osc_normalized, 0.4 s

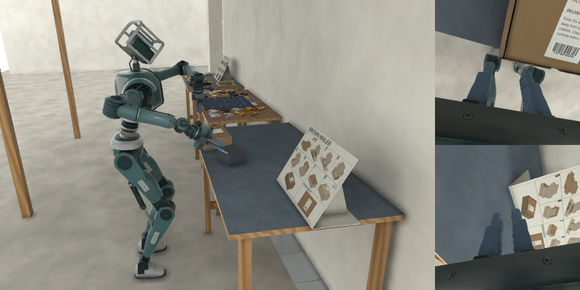R 419 -529 994, 85 -5 -53, 53 -8 85, 13. L 381 111 999, 0 1 -100, 7 -100 -1, 36. Base. Camera 196 -2062 1567, 13 93 -34, 99 -14 -2

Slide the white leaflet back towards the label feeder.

[0.051, -0.243, 0.025, -0.047, -0.027, -0.161, 0.76, 0.000, 0.000, 0.000, 0.000, 0.000, 0.000, 0.34, 0.000, 0.000, 0.000]
